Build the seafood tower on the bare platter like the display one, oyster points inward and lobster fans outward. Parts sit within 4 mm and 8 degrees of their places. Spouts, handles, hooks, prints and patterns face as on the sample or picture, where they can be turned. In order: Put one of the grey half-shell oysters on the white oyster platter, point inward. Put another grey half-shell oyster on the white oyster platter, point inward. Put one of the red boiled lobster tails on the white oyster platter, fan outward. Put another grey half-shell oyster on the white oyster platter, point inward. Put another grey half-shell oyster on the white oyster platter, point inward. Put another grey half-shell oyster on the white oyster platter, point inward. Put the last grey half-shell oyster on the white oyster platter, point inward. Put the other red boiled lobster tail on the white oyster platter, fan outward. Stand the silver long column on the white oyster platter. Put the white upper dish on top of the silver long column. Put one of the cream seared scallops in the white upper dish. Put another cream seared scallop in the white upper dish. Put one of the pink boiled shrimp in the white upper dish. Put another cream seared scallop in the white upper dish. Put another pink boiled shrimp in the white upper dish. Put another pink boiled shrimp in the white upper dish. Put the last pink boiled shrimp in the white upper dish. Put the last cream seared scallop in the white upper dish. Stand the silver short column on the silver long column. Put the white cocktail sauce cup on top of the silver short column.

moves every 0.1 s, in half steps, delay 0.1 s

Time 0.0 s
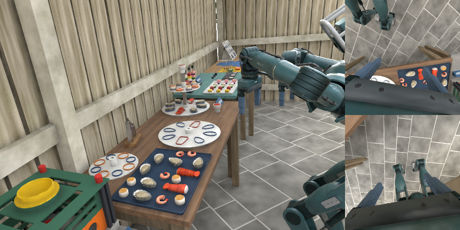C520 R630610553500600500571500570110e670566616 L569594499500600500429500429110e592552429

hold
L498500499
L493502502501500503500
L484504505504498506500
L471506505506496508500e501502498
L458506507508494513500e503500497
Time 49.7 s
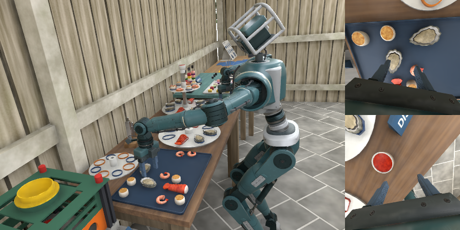C520 R580648689500600500591500540078e654583701 L458653487500600500561499579063e529582465

L483506482500496500500
L494502494
L498500499
hold
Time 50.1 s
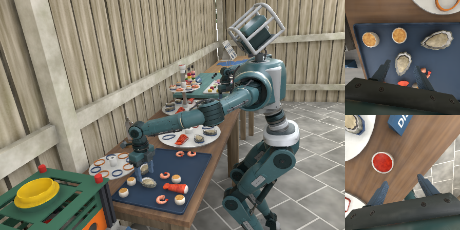C520 R580648689500600500591500540078e654583701 L455654483500600500559499581063e526582467

hold
L503520499
L504538499
L502540501
L500532500e492502506
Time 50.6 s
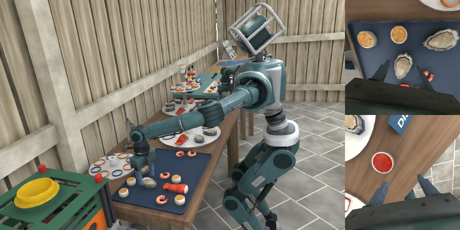C520 R580648689500600500591500540078e654583701 L455660483500600500559500581063e526583467

Re498504499 L500518500e497496503
hold
hold
L500500500500500500483
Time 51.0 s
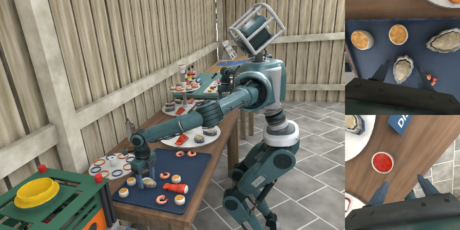C520 R580648689500600500591500540078e654583701 L455663483500600500559500581063e525583468

L500500500
hold
hold
hold
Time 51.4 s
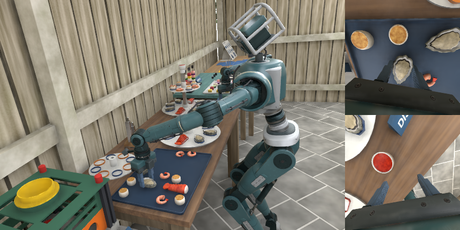C520 R580648689500600500591500540078e654583701 L455663483500600500559500581048e525583468

hold
L500482500500500500496
L502464507500498500500
L508454539500490500505
L514456572500482500500
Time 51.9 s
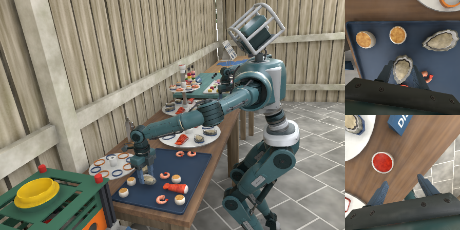C520 R580647689500600500591500540078e654583701 L456657487500600500556500583048e526582467

L515470594500476500500
L518486603501474498500
L520496604501472498500
L520496606500472500500e470486532
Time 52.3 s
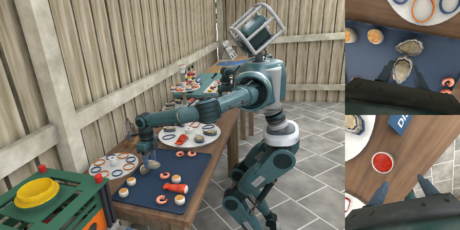C520 R580648689500600500592500540078e654583701 L460652509500600500539500592048e522580471

L521496608500472500500
L521496608501472498500
L520498606501472498500
L520498606500472500500
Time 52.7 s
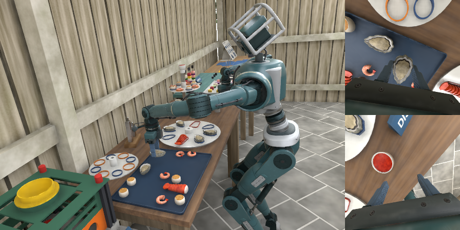C520 R580648689500600500591500540078e654584701 L464652533500600500518500598048e514578481

L520498606502472501500e463488561
L520496606502472501500
L518496605500470500500
L520500606500470500500
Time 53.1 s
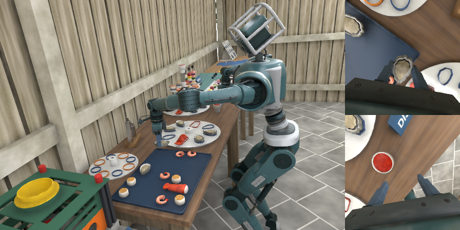C520 R580648689500600500592500540078e654583701 L468651557500600500496500600048e506576495

L519500608500472500500
L520500606500472500500
L518502603502472501500e482500587
L517504601502474501500e489500585
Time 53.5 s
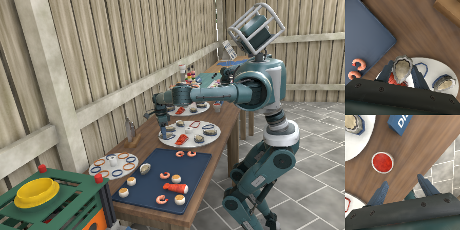C520 R580647689500600500591500540078e654583701 L472652581500600500475500597048e501576514

L514506578500480500500e494506570
L509510554500486500500e497506552
L504506527
L501502509502498501500
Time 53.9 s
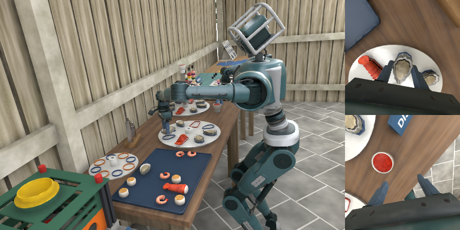C520 R580648689500600500592500540078e654584701 L474653593500600499464501593048e500576526

hold
hold
hold
L500518500
L502536501500502500500
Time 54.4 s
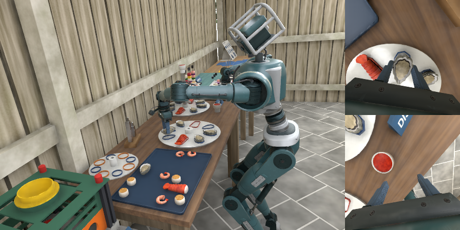C520 R580648689500600500591500540078e654583701 L474653594500600500464499593048e500577526

L502534501
L499522502500502500500
L500512500
L500506500500500500512
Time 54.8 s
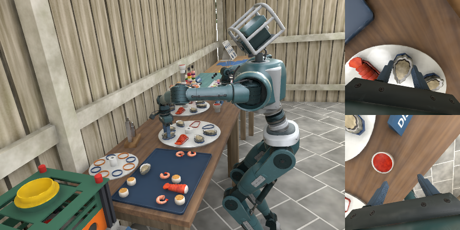C520 R580648689500600500592500540078e654583701 L474660594500600500465500594048e500580527

hold
hold
hold
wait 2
L498484493500498500500
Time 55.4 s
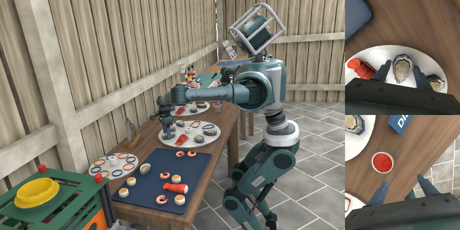C520 R580648689500600500592500540078e654583701 L474661594500600500465500594060e500580527

L494468479500494500500
L485468451500482500500
L475476422500472500503
L470486406500468500500
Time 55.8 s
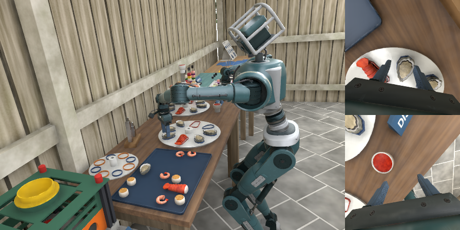C520 R580648689500600500591500540078e654583701 L472655586500600500456500590061e500577518

L472494402501466498500
L471496404499466497500
L471496404498466499500
L471498404500466500500e520494439
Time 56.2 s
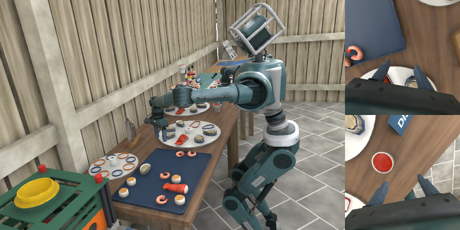C520 R580648689500600500591500540078e654583701 L466653564500600500434500575063e504576501

L469498403500466500500
L469496403500466500500
L471498404500466500500
L471500404498466499500
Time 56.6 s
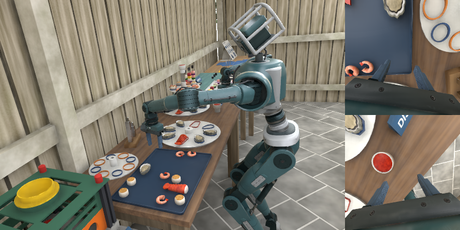C520 R580648689500600500592500540078e654583701 L459653543500600501417500556063e509576488

L469500403498466499500
L471502404500468500500
L473504409500470500500
L479508430500476500500
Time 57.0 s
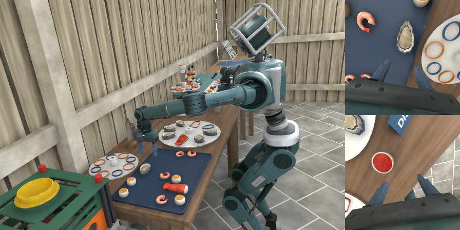C520 R580648689500600500591500540078e654583701 L453653521500600501405500533063e514578481

L485510455499484502500
L491508476497492501500
hold
L500500500500500500500
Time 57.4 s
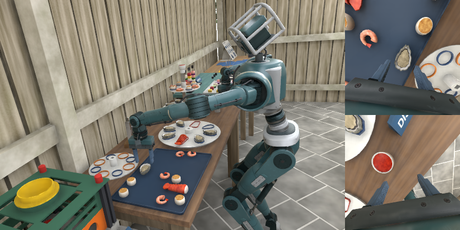C520 R580648689500600500592500540078e654583701 L450654512500600500403500522063e515579479

hold
hold
hold
L499520504500498500500e496500507
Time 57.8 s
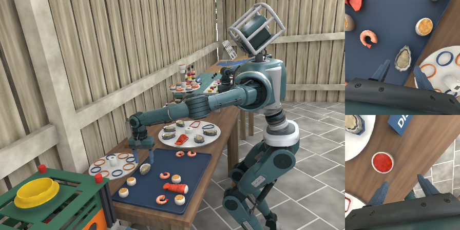C520 R580648689500600500591500540078e654583701 L450654512500600500403500522063e515579479

L498538506e492504512
L499540504
L502532501
L500516500
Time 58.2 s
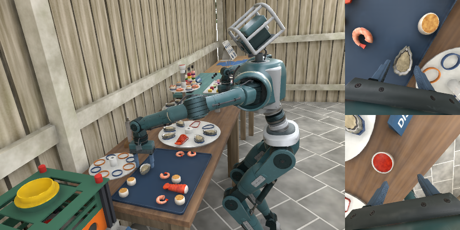C520 R580648689500600500591500540078e654583701 L450662513500600500402500521063e513581481

hold
L500500500
L500500500500500500484
L500500500
hold
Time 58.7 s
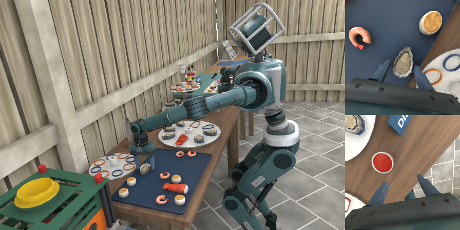C520 R580648689500600500591500540078e654583701 L450663513500600500402500521058e513581482

hold
hold
hold
L504486506500500500496
L512474515500502500500
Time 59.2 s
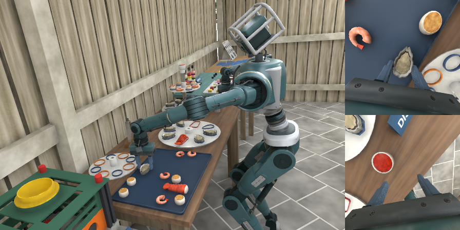C520 R580648689500600500591500540078e654583701 L450663513500600500402500521049e513581482

L528466535500510500505
L547464554500516500500
L560470566500518500500
L564478574501518498500
